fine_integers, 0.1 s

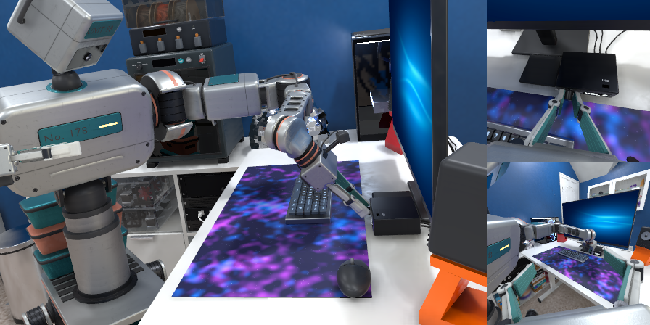R 406 -78 288, 7 100 -7, 98 -6 17, 144. L 656 488 37, 29 55 -78, 69 -69 -23, 20. Camera 1421 -294 504, -82 50 -29, 55 83 -12
40610,-7818,28798,-12275,-13595,-13464,14388,65637,48763,3730,-24448,-9030,-6820,1962

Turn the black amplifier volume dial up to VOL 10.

40630,-7804,28803,-12283,-13597,-13466,14393,65351,49086,3720,-25543,-10664,-8352,1368
